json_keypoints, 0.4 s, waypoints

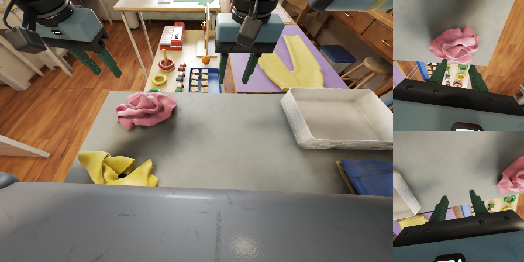R 490 -80 211, 0 -1 -100, 0 100 -1, 50. L 498 245 218, 17 -4 -98, 17 99 -1, 50. Base. Camera 202 3 428, 51 2 -86, 4 -100 0
{"right": {"points": [490.1, -79.3, 330.8, 490.3, -115.0, 211.0, 490.2, -45.2, 210.6]}, "left": {"points": [477.3, 250.5, 336.6, 503.8, 279.9, 218.0, 491.9, 210.7, 219.0]}, "base": [0.0, 0.0, 0.000]}

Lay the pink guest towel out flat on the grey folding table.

{"right": {"points": [490.1, -79.5, 330.7, 490.4, -115.2, 211.0, 490.3, -45.4, 210.5]}, "left": {"points": [477.3, 250.3, 336.6, 503.8, 279.7, 218.0, 492.0, 210.5, 218.9]}, "base": [14.5, 23.7, 0.000]}
